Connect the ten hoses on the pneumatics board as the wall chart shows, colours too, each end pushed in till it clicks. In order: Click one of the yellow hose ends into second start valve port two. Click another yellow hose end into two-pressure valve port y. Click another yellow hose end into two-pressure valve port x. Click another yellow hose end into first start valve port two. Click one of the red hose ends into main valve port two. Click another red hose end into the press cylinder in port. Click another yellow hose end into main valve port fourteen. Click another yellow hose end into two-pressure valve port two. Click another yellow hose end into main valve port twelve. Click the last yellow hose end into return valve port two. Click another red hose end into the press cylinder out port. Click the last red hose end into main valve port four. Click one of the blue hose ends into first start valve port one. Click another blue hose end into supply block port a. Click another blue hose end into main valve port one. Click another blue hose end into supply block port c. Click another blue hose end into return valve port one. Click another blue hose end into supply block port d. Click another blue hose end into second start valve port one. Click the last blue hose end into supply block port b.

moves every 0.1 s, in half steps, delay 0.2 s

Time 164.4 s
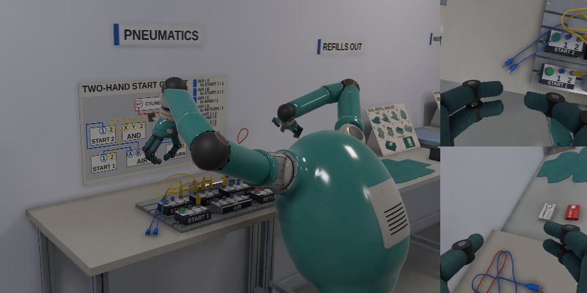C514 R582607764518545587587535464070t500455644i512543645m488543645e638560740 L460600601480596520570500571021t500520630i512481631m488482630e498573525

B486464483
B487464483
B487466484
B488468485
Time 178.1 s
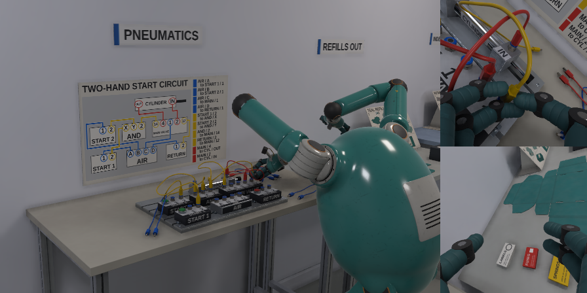C514 R636607780528545585582535454070t500455644i512543645m488543645e689560749 L538643713425553539519461590000t500509629i512487632m488505628e525568667

hold
hold
L500506500
L499510502
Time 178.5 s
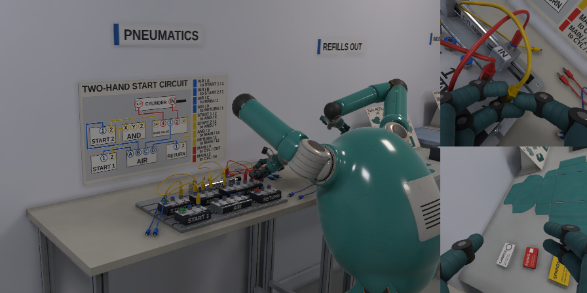C514 R636607780528545585582535454070t500455644i512543645m488543645e689560749 L538643713425553539519461590000t500508629i512487632m488505628e525568667

L499516502
L500520500
L501524498
L500526500
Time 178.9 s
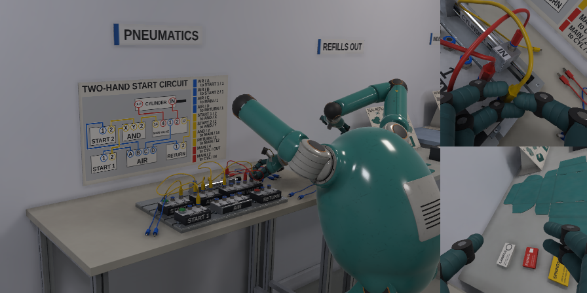C514 R636607780528545585582535454070t500455644i512543645m488543645e689560749 L538644713425553539520461590000t500508629i512487631m488505628e525569668

L500518500
L500518500
hold
hold
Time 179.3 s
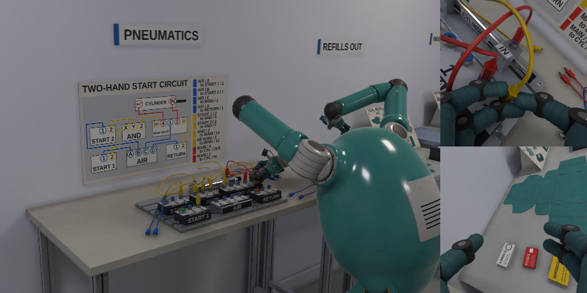C514 R636607780528545585582535454070t500455644i512543645m488543645e689560749 L538645713424552539520461590000t500509629i512487631m488505628e525570669

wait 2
L500508500
L500500500
L500498500
hold
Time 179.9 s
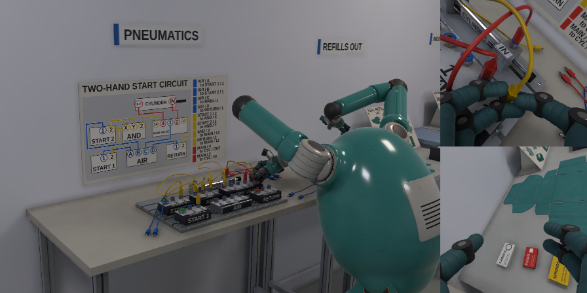C514 R636607780528545585582535454070t500455644i512543645m488543645e689560749 L538645713425553539520461590000t500508629i512487631m488505628e525570668

hold
Lt500485489i500518491m500507494
Lt500487490i500516492m500506495
L500498500t500492493i500511494m500499498
L502498501t500503499i500502497m500486501
L503496500t500510500i500496499m500479502
L506494500501500498500t500512501i500495499
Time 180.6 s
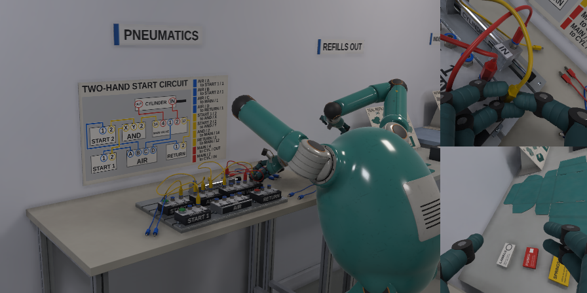C514 R636607780528545585582535454070t500455644i512543645m488543645e689560749 L538645713425553539519461590000t500508629i512487632m488505628e525570668

L510490495i500495500m500486503e511482499
L515488492t500504500i500497500m500493501e524470502
L531478485i500499500e537462506
L546468476t500499500m500499500e539464507
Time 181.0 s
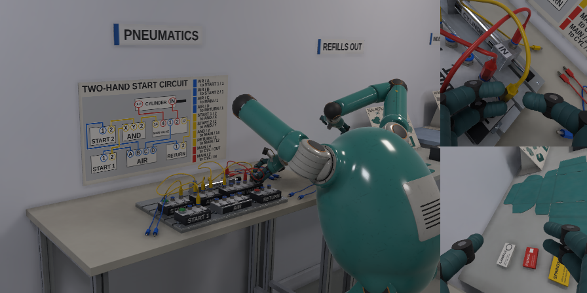C514 R636607780528545585582535454070t500455644i512543645m488543645e689560749 L539643712425554539519461590019t500519630i512482630m488485630e526568668

L555460473
L550456475500500497500i500501500
L527436486509496489500
L499412502522492477500
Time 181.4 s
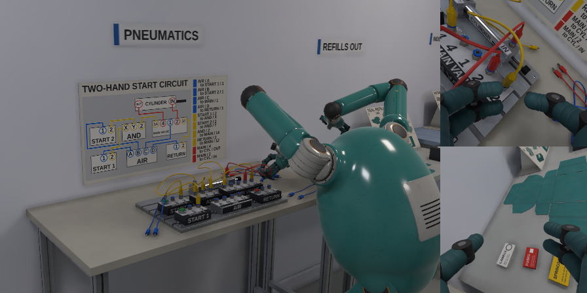C514 R636607780528545585582535454070t500455644i512543645m488543645e689560749 L548637708425554540519461590021t500520629i512481630m488481631e534560669

L477404512530488465500i500498501
L465406523534484458500
L449416535533482455500
L434426546535482453500i500498500
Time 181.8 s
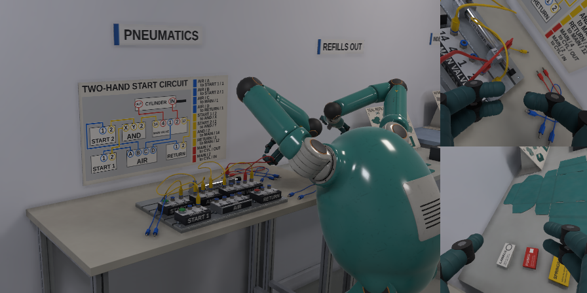C514 R636607780528545585582535454070t500455644i512543645m488543645e689560749 L550623707431558543511449586020t500519630i512483630m488481631e526552656

L422442554533480449500i500499500
L414460558530478449500
L410482562529478448500i500501500
L407500566527476447500
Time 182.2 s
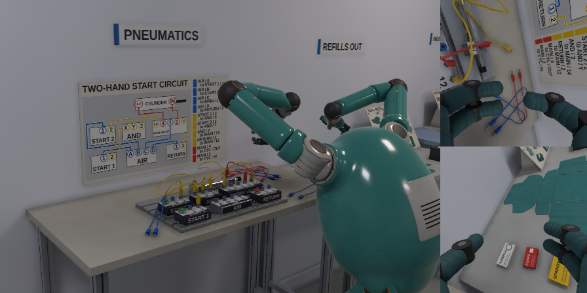C514 R636607780528545585582535454070t500455644i512543645m488543645e689560749 L536604717450569552474431568021t500519630i512481631m488481631e511555636

L409520564524476447500e470548482
L412536559520476446500e477546493
L421554553515476445500
L429570550514474444500
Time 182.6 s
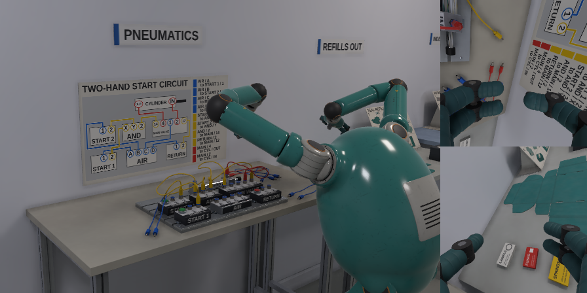C514 R636607780528545585582535454070t500455644i512543645m488543645e689560749 L517603731470576558437438547021t500519630i512482631m488481631e503565630

L440582543510474445500
L446592538508474444500
L458598530506474444500
L469598521503476447500
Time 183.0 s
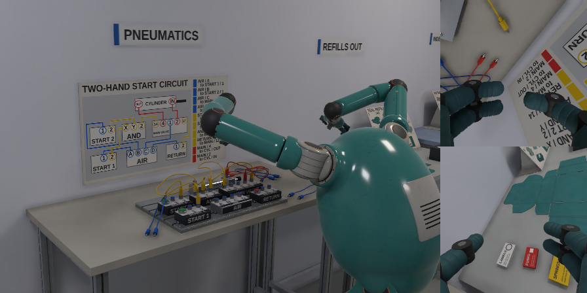C514 R636607780528545585582535454070t500455644i512543645m488543645e689560749 L502617742491579561409468528021t500519630i512482631m488481631e498578632

L479596516501480453500
L484592510498482459500
L493578505498488475500
L497558500499494489500
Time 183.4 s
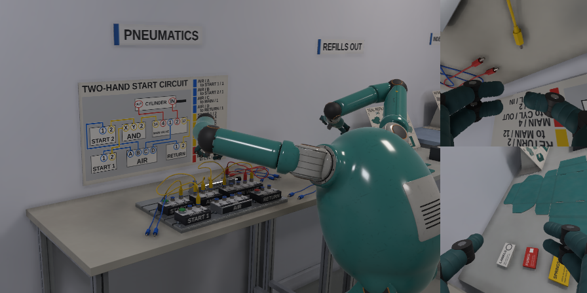C514 R636607780528545585582535454070t500455644i512543645m488543645e689560749 L495638748511577563401506510021t500519630i512482631m488481631e496593636

L500530500
hold
hold
L500502500
